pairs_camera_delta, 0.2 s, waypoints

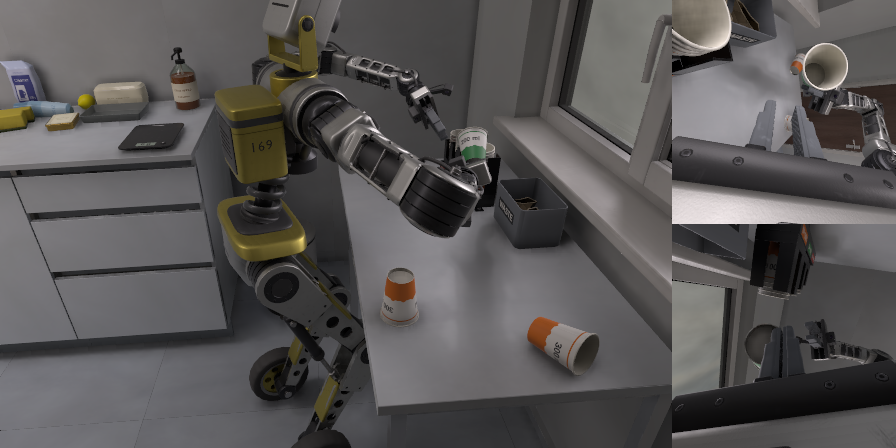R 300 -128 1147, 29 -31 90, -88 28 38, 1. L 276 -240 1288, 33 77 -54, -35 -43 -83, 20. Base. Camera 1431, -4 -86 -51

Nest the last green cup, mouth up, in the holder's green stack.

R: position x=-3 y=-7 z=+8 rotation rx=+0.0 ry=-2.2 rz=-7.1 grip=-1 | L: position x=+0 y=+1 z=+0 rotation rx=+0.1 ry=+0.0 rz=+0.2 | base forward=+0 left=+0 turn_left=+0.0
